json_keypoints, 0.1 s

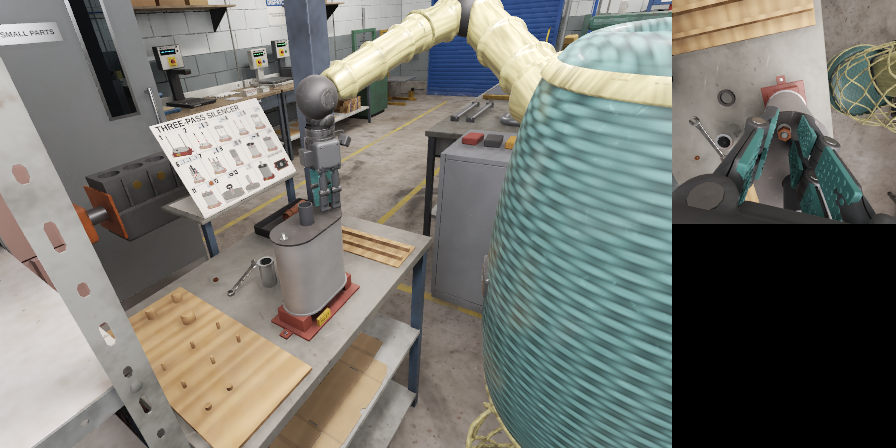R 540 -287 264, 0 0 -100, -73 68 0, 24. Base. Camera 240 414 627, 32 -81 -49, -94 -33 -7
{"arm": {"points": [540.9, -287.4, 384.4, 556.5, -302.2, 264.3, 524.4, -272.2, 264.5]}, "base": [0.0, 0.0, 0.000]}

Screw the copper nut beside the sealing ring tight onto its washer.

{"arm": {"points": [540.7, -287.9, 384.3, 556.0, -302.9, 264.2, 524.4, -272.4, 264.4]}}
